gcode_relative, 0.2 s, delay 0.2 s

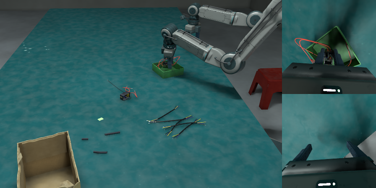R 701 5 66, 0 0 -100, 0 -100 0, 110. L 624 336 46, 8 -23 -97, -40 88 -25, 27. Camera -340 1727 773, 57 -67 -48, -76 -65 1

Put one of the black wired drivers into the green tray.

T1 G91 G1 X0.0 Y-0.1 Z0.0
T2 G91 G1 X6.1 Y8.0 Z-6.1 A6.0 B-3.6 C-16.7 S0.2
